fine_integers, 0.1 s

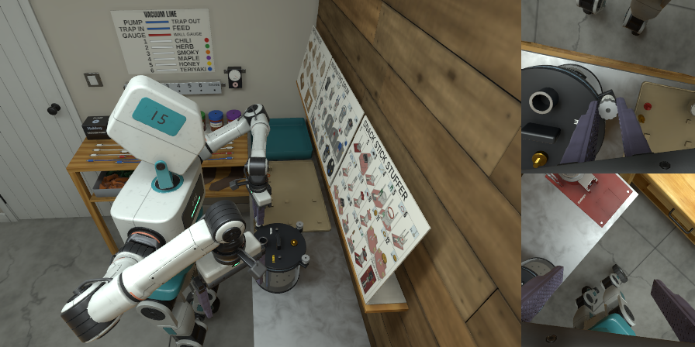R 359 -338 1294, 0 0 -100, -72 -70 0, 128. L 349 89 1072, 0 0 -100, -52 86 0, 25. Base. Camera 481 -702 1997, -11 75 -66, 99 15 -1
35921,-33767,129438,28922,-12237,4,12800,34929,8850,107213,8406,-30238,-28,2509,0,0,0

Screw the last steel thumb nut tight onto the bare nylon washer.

35910,-33766,129455,28923,-12236,8,12800,34971,8940,106713,8415,-30262,-26,32,7,-1,2
